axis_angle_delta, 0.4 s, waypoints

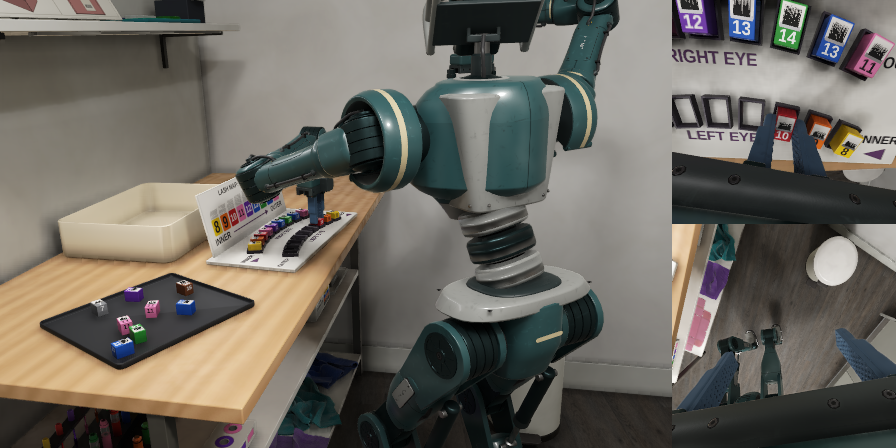R 416 -296 1136, 0 0 -100, 0 -100 0, 110. L 521 119 857, 0 0 -100, 54 -84 0, 19. Base. Camera -886 775 1314, 85 -43 -29, -46 -89 -4

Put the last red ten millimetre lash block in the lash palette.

right position: 0.0 0.0 0.0
left position: 0.0 0.0 0.0; rotation: 0.00 -0.01 1.00 0.5; gripper: 3.4
base: 0.0 0.0 0.0
